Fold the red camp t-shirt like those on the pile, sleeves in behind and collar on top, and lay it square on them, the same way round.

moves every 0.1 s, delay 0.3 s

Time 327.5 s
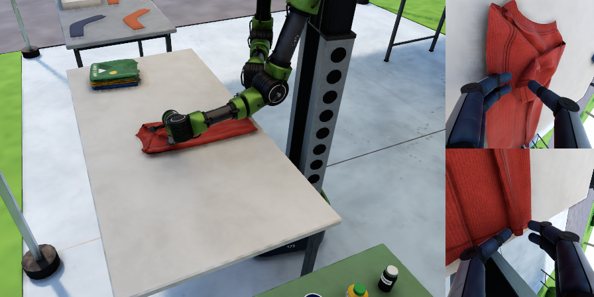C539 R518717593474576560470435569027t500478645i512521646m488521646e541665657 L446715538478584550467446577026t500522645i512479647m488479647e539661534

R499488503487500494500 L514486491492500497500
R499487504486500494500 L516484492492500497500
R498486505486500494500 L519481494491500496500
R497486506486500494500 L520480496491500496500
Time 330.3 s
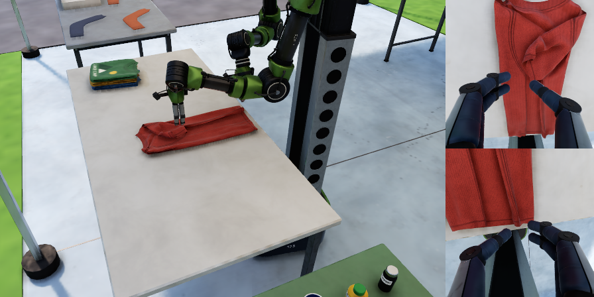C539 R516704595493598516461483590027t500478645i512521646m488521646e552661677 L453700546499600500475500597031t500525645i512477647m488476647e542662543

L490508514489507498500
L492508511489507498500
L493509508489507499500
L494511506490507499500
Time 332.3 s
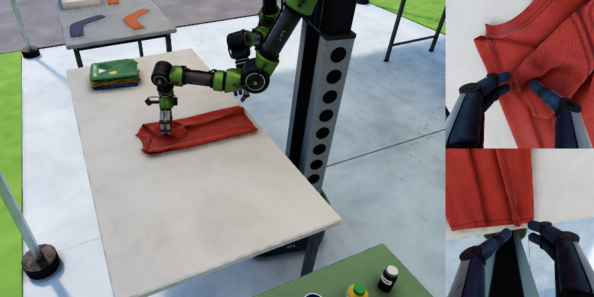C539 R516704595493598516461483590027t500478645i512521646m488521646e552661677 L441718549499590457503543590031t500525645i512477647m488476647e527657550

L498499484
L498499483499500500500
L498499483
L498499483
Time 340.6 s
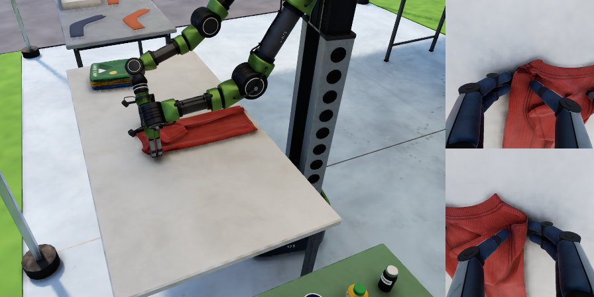C539 R418723567504599490461510591031t500475645i512523646m488523646e480636624 L431724526496599509460490591030t500525645i512477646m488477646e520653532

Ri500503501
Rm500503501 Lm500499501
Li500498501
R502502502
Ri500503501
Li500497501m500499501
Ri500504501m500503501
hold
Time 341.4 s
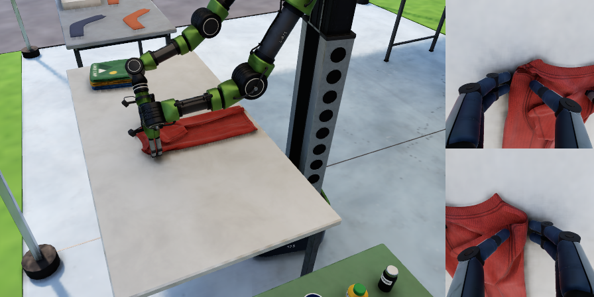C539 R418723567504599490461510591031t500475645i512523647m488523647e480636624 L431723526496599509460490591031t500525645i512477646m488477646e521653532

hold
R502502501t500505500i500496500m500496500 L501502501t500495500i500504501m500504501
R503501500i500495500m500495500 L500502502i500504500m500505500
R503501498t500505500 L500502504t500495500i500505500
R504501497t500505500i500495500m500495500 L500502505t500495500i500506500m500506500
Rt500505500i500495500m500495500 L500501505t500495500i500505500m500505500
R504501498t500505500i500495500 L500501505t500495500i500505500m500505500
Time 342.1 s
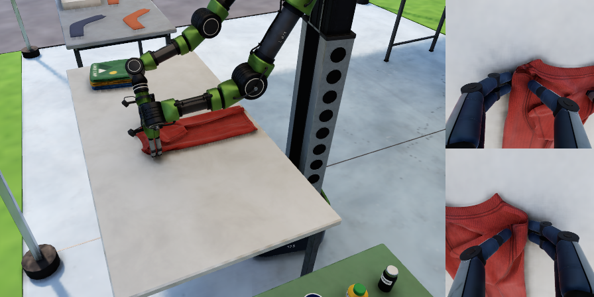C539 R418723567504599490461511591025t500478645i512520647m488520647e480636624 L431723526496599509460490591024t500521646i512479647m488480647e521653532

R504501498t500505500i500495500m500495500 L500501505t500495500i500505500m500505500
R503501498t500505500i500495500m500495500 L500501505t500495500i500505500m500505500
R503501498t500505500i500495500 L500501504t500495500i500505500m500505500
R503501498t500505500i500495500m500495500 L500502504t500495500i500505500m500505500
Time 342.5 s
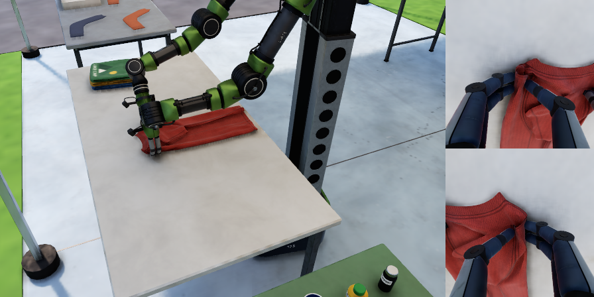C539 R419723565504599490461511591014t500484645i512515646m488515646e481636624 L430724527496599510460489591014t500516645i512485647m488485646e520653532

R503502499t500505500i500495500m500495500 L501502504t500495500i500505500m500505500
R503502500t500505500i500495500m500495500 L501502503t500495500i500506500m500506500
Rt500500499i500494500m500494500 Lt500499500i500506500m500506500
R502502501t500500499i500493499m500493499 Li500507499m500507499
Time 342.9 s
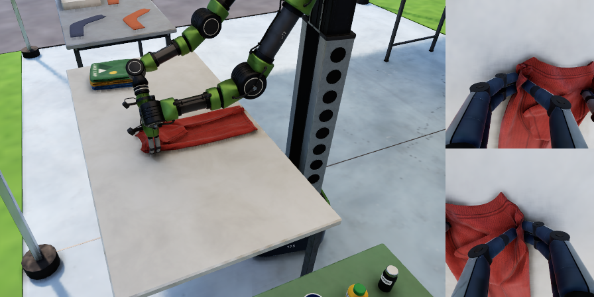C539 R419723564504599490461511591005t500489645i512511647m488511647e480636623 L430723528495599510460489591005t500511646i512489647m488489647e520653533

Ri500492499m500493499 Li500508499m500508499
Rt500501500i500492499m500493499 Lt500497499i500504498m500504498
Rt500501500m500493499 Lt500485493i500512494m500512494
Rt500507497i500493497m500493497 Lt500474486i500520489m500520489
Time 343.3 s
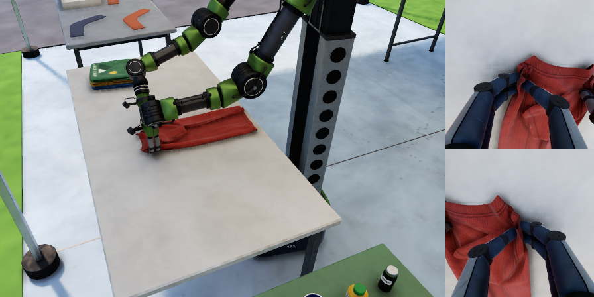C539 R419723564504599490461511591003t500487646i512507648m488508647e480636623 L430723529495599510460489591002t500511646i512492648m488492648e520653533

Rt500520491i500484492m500484492 Lt500467480i500526485m500526485
Rt500531483i500476486m500476486 L502503501
Rt500533481i500474485m500475485
Rt500532481 Lt500469481
hold
Ri500475485
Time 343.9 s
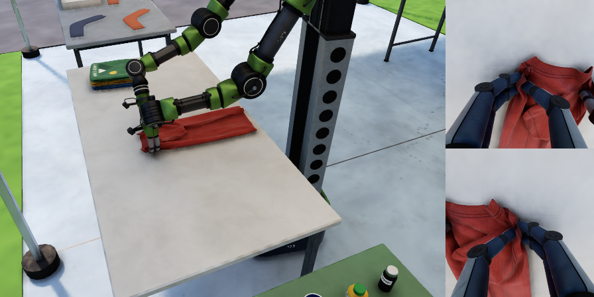C539 R419723564504599490461511591000t500487646i512504647m488505647e480636623 L429724529495599510460489591000t500510645i512494647m488495647e520653533

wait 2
R503500502500500501500 L502501500
R503498502500500502500 L502499500499500501500
R502496502499500503500 L503497500498500503500
R502494502499500504500 L503493501498500504500
R502491503498500506500 L504490501497500505500
R503488503497500507500 L504487500497500507500
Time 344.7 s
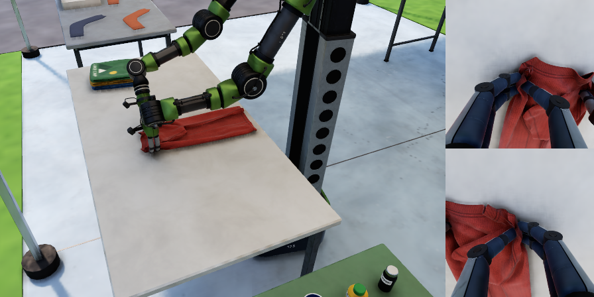C539 R419723564502599489461511591000t500487645i512504647m488505647e483639624 L430723529494599509460489591000t500509645i512494647m488495647e521654533

R503486503497500508500 L504485500496501508500
R503485504496499509500 L504483500496501509500
R504484504496499511500 L505482501495500511500
R504484505495500513500 L506482501495500513500
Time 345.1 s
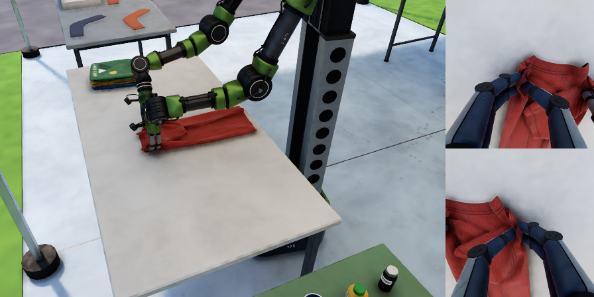C539 R419720565496599487460510591000t500487645i512504647m488505647e488644627 L430720528488599506461490592000t500509645i512494647m488495647e525656535

R505483505494500515500 L508481501494500514500
R506482505493500516500 L509480501493500516500
R508482506493500516500 L510480502493500517500
R508482506492500517500 L510481503493500517500
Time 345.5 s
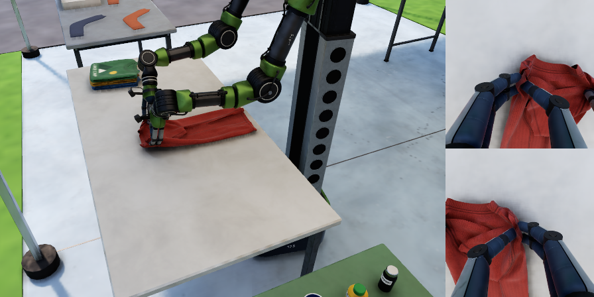C539 R420714566480596481458509590000t500487645i512504647m488505647e500653633 L432713528472596499463490592000t500509645i512494647m488495647e537660538

R509483506492500517500 L510481503493500517500
R509483506492500517500 L511482503492500517500
R509484506493500517500 L511482503493500517500
R510485505494500516500 L511484504493500516500
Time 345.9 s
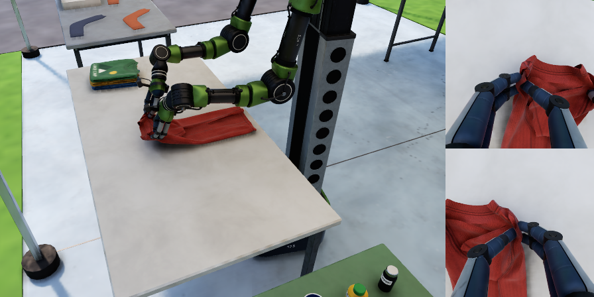C539 R422707568461588472456509589000t500487645i512504647m488505647e513659640 L435706529453588491465491593000t500509645i512494647m488495647e550664542

R510486505494500515500 L512485504494500515500
R511487505494500514500 L512486505494500514500
R511488506494500514500 L513486505494500514500
R512489506494500513500 L513486506494500513500
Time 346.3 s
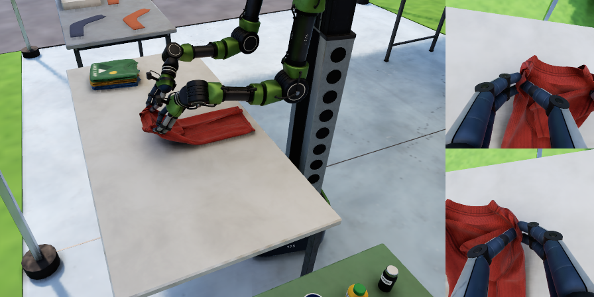C539 R425701569445576465454507589000t500487645i512504647m488505647e524663646 L438700530437576484467492594000t500509645i512494647m488495647e562665546

R512490505495500512500 L513488505495500512500
R511491505495500510500 L512490505496500511500
R509492504496500509500 L511492504496500509500
R507494504497500508500 L509493504497500507500
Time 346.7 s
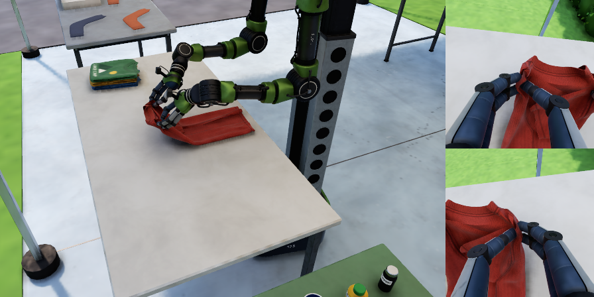C539 R428698571435565461453507588000t500488645i512504647m488505647e531664649 L441695531427565479468494594000t500509645i512494647m488495647e570665549

R506495503498500506500 L507495503497500506500
R505497502498500504500 L505496502
L503498502499500503500
L502498501
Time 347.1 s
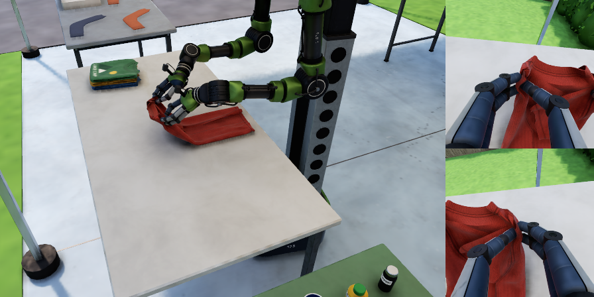C539 R431695572428555458453505588000t500488645i512504647m488505647e537665653 L445692532421556477468494595000t500509645i512494647m488495647e578664550

R501499501
hold
hold
hold
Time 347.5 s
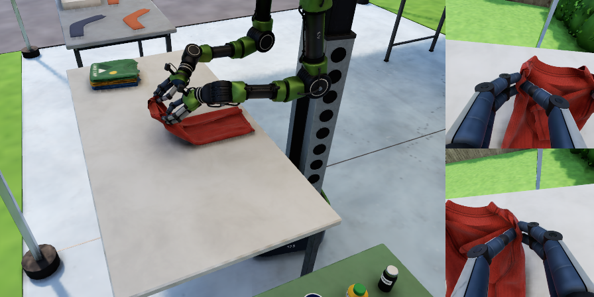C539 R432694572427553457453506588000t500488645i512504647m488505647e539665654 L446691533419553476468495595000t500509645i512494647m488495647e580663551

R501499500
B496500500
B486498500
R502499501500500501500 B474495500
R505497502 B461492500
B451490500
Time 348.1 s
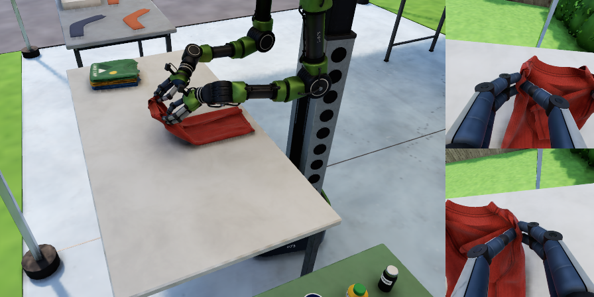C539 R432695573427553457453506588000t500488645i512504647m488505647e540665654 L446692533419553476468495595000t500509645i512494647m488495647e581663551

B444489500
B441488500
B440488501
B443489501
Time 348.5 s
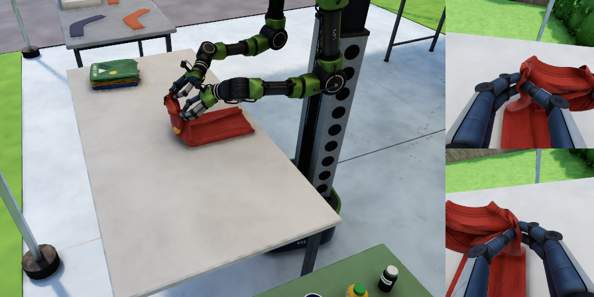C539 R450694580427553457453505588000t500488645i512504647m488505647e555665661 L464691541419553476468494595000t500509645i512494647m488495647e596663558

B449490500
B457492500
B468494500
B481496500
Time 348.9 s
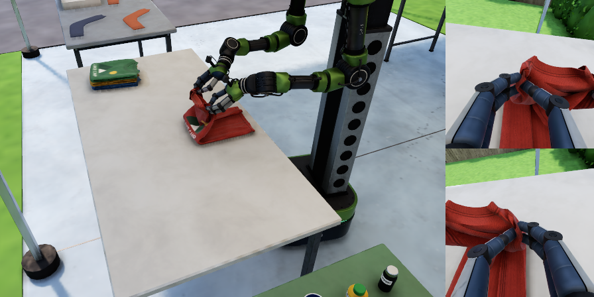C539 R474694590427553457452505588000t500488645i512504647m488505647e579665671 L488691551419553476468495595000t500509645i512494647m488495647e620663568

hold
hold
hold
hold
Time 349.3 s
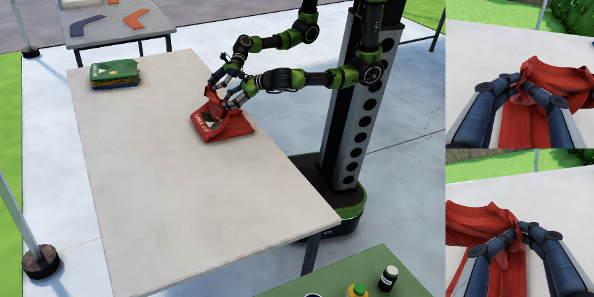C539 R486693596426552457452505588000t500488645i512504647m488505647e592665677 L500691556418553476468495595000t500509645i512494647m488495647e633663574

hold
hold
hold
hold
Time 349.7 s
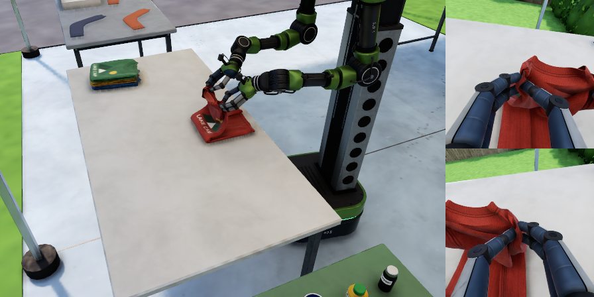C539 R484695595427553457452505588000t500488645i512504647m488505647e592665677 L498692555419553476468495595000t500509645i512494647m488495647e633663574

hold
hold
hold
hold
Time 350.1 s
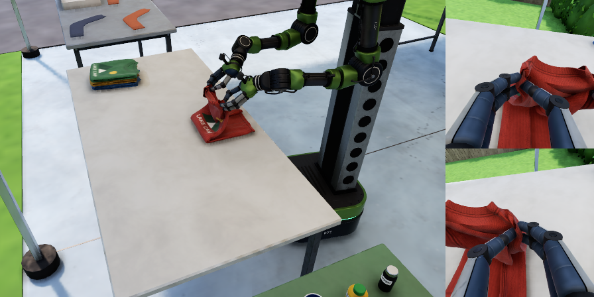C539 R485694595427553457452505588000t500488645i512504647m488505647e592665677 L498692556419553476468495595000t500509645i512494647m488495647e633663574

hold
hold
R501500500500500501500 L502499501500500501500
R502499501499500502500 L505499501499500502500
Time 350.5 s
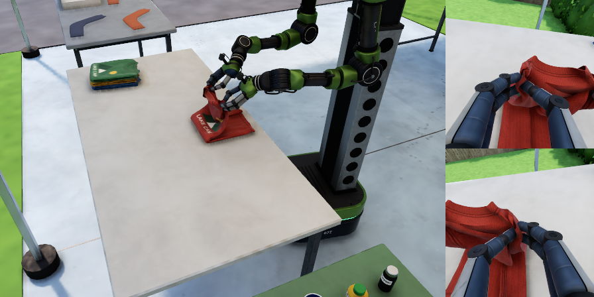C539 R485694595427553457452505588000t500488645i512504647m488505647e592665677 L499691556419553476468495595000t500509645i512494647m488495647e633663574

R505499501498500504500 L508499502498500504500
R506499502498500505500 L511499503498500505500
R508500501497500507500 L514499504497500507500
R509500501496500508500 L517499505497500508500
R510500501496500509500 L518499504496500509500
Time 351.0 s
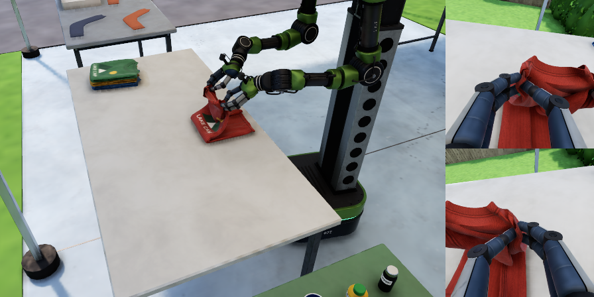C539 R485694595426551457452505588000t500488645i512504647m488505647e593665677 L500691556418551475468495595000t500509645i512494647m488495647e635663574

R511500502496500509500 L519500504496500510500
R511500503496500510500 L518500504496500510500
R512501503495500510500 L518501504496500511500
R513503503495500511500 L517503504495500511500
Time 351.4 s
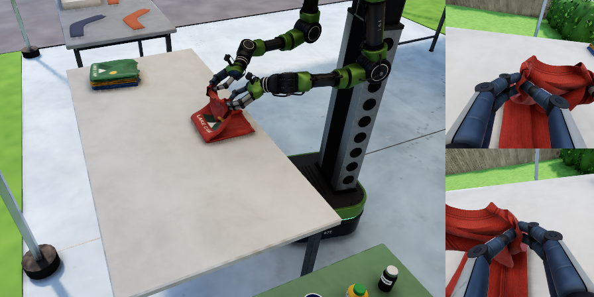C539 R488694595421542455452504588000t500488645i512504647m488505647e597665680 L505691557413543474469495595000t500509645i512494647m488495647e642661576

R513505503495500511500 L518506503495500511500
R514508504496500511500 L517508503495500510500
R514511504496500510500 L517512502495500510500
R514514504496500510500 L515514502496500510500
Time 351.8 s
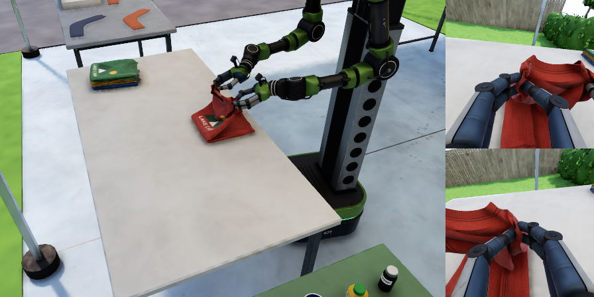C539 R492694596417528452451503587000t500488645i512504647m488505647e602664683 L511691559408528472470497595000t500509645i512494647m488495647e651658578

R513515504496500510500 L515517502496500510500
R512515504497500509500 L514517502496500509500
R512515503497500507500 L513517502496500507500
R511515503497500506500 L511517502497500506500
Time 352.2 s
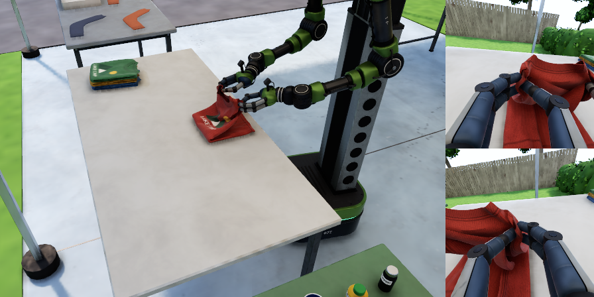C539 R496698597414517451451502587000t500488645i512504647m488505647e604664685 L516695559406517471470498595000t500509645i512494647m488495647e653657579

R510516503498500505500 L510518502498500505500
R509516503499500504500 L509519502499500504500
R508516503499500503500 L509519502499500503500
R507515502499500502500 L508518502499500502500
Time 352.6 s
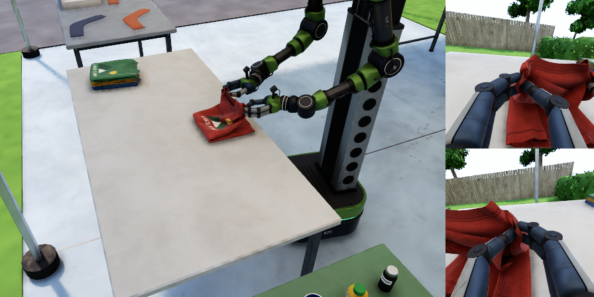C539 R500703598413506451451501587000t500488645i512504647m488505647e605664685 L521701560405507470470500595000t500508645i512494647m488495647e653657579

R506514502499500502500 L506517502
R505513501 L505515501499500501500
R504511501 L504513501499500501500
R503509501500500501500 L503510501
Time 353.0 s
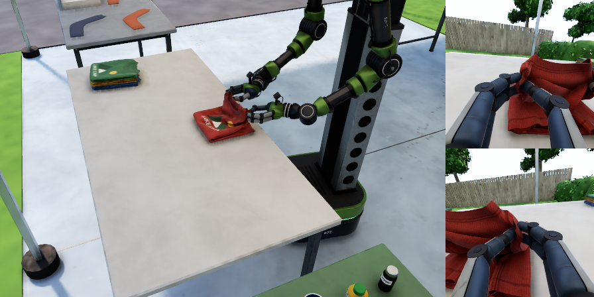C539 R503709599413502451451500587000t500488645i512504647m488505647e604664685 L524708561405502470470500595000t500508645i512494647m488495647e651658579

R502506501 L502507501500500501500
R502503501 L501504501
hold
hold
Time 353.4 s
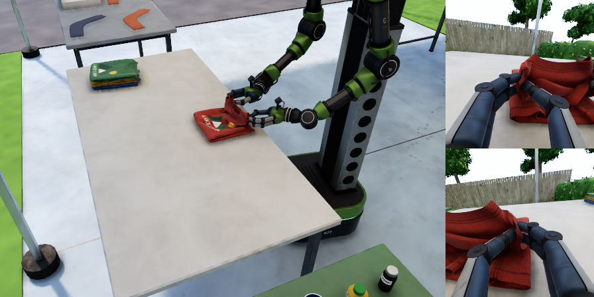C539 R504713600413501451451500587000t500488645i512504647m488505647e602664684 L525713561405501470470500595000t500508645i512494647m488495647e649659578

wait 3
R500500500
hold
hold
R500500500
hold
hold
